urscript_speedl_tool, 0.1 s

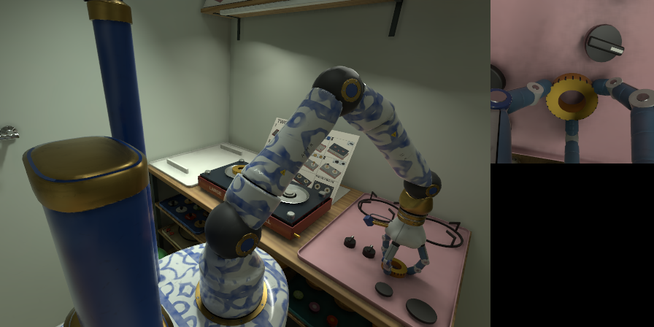R 438 506 529, 1 100 -1, 84 0 54, 55, tips 0 -36 146, 31 17 146, -31 17 146. Base. Camera 527, 2 38 92, 100 -4 0

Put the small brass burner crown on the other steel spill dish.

speedl(in_tool([-0.002, -0.008, -0.113, 0.00, 0.00, 0.00]), a=5)
rq_move(183)
set_thumb([0.000, 0.000, 0.000])
set_index([0.000, 0.000, 0.000])
set_middle([0.000, 0.000, 0.000])
set_base([0.000, 0.000, 0.00])
